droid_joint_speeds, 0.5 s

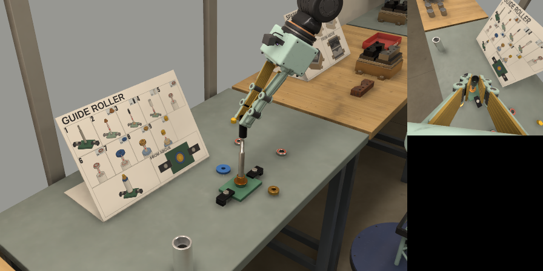R joints 32 35 130 0 -18 0, 672 -398 240, 46 -29 -84, -53 -85 0, 21. Torso joints 295. Camera 1548 197 816, -65 -56 -52, -64 77 -1

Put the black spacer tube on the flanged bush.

[0.00, 0.16, 0.03, 0.01, -0.20, -0.01, 1.00, 0.000]
